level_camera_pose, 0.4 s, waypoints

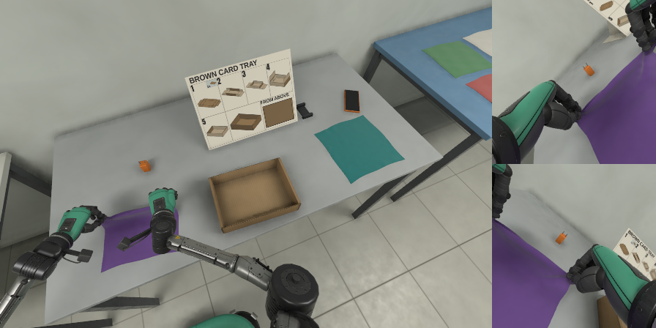R -306 721 284, -13 94 32, -35 -34 87, 0, tips 12 46 121, 21 44 123, 2 51 128, -12 47 122, -28 49 109. L -511 724 236, 0 94 34, -1 34 -94, 0, tips 15 -38 124, 21 -50 126, 5 -49 126, -13 -47 121, -28 -49 109. Base. Camera 1601, -3 86 51, 100 4 0
R424680321487594532465466587000t500500500i500500500m500500500r500500500l500500500 L372681309500594534499534406000t500500500i500500500m500500500r500500500l500500500 B500500500

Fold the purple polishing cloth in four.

R425679316484590541466456583000t508532479i496481488m503484491 L373680304501590543499543410000t506458475i497525487m500514492r500501500l500499500
